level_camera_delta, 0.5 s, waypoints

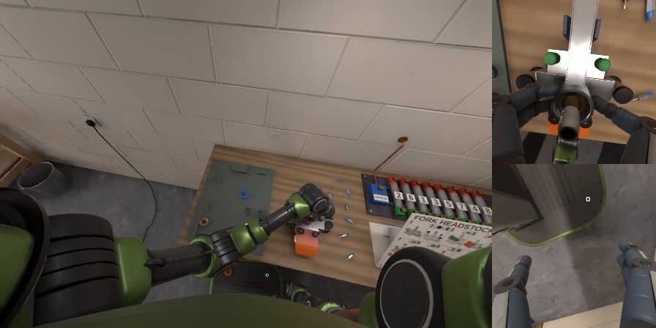R 204 1189 -86, 3 100 8, 37 -9 92, 126, tips 0 -75 146, 12 74 147, -12 74 147. L 280 806 243, -4 100 9, 98 6 -18, 40, tips 0 28 128, 12 -27 130, -12 -30 130. Base. Camera 1726, 0 84 54, 100 0 0

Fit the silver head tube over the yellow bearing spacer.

R500500500t500500500i500500500 L499502498500500500485t500477489i500521487m500521490 B500500500
